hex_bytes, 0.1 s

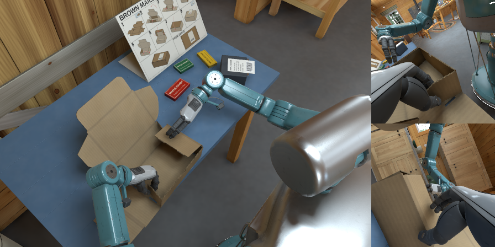R -12 908 600, -59 76 -26, -28 -50 -82, 55, tips 15 12 124, 21 82 126, 4 82 125. L -84 963 399, 18 97 -14, -71 3 -71, 2, tips 12 -36 124, 22 -50 124, 5 -54 126. Base. Camera 1823, 3 82 57, 100 -3 0

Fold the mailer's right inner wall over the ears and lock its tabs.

8008008008008008006E88008008008008008008008008007AB8387557F97DF7D4F0880881E8018007D88048007DD7FF800800800
